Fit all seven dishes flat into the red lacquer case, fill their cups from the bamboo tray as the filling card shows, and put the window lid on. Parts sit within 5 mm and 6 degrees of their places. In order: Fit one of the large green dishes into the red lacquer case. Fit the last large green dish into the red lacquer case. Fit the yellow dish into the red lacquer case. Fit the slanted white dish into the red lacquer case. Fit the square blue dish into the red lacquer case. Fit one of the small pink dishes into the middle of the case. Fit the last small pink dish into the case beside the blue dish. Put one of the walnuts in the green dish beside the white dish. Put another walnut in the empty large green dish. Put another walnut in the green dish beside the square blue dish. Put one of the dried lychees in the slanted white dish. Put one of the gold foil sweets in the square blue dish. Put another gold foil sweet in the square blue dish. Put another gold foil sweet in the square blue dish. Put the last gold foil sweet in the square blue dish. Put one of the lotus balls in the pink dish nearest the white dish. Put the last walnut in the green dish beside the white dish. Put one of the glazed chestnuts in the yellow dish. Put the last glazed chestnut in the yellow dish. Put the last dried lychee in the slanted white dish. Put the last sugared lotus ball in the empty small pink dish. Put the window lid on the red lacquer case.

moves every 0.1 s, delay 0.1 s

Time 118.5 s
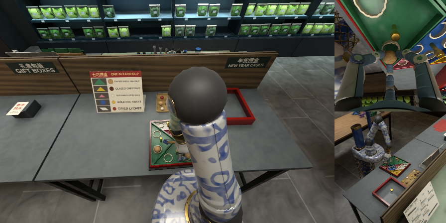C549 R523674326525597495565487575028t500477645i519511646m481510646e509541294

R499504500
R499505500i491494496m511494495
R499505500
R500505500
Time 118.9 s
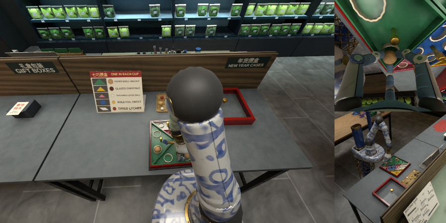C549 R522676326525597495566487574028t500477645i519510646m481510646e507542296

R500503500
hold
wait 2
Rt500505499i494497498m506496498
Rt500501500i499500500m501500500
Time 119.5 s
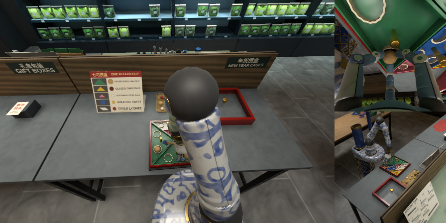C549 R522677326525597495566487574028t500477645i519510646m481510646e507542296

Rt500499500i501500500m499500500
Rt500499500i502501500m499501500
Rt500498499i503501500m499501499
hold
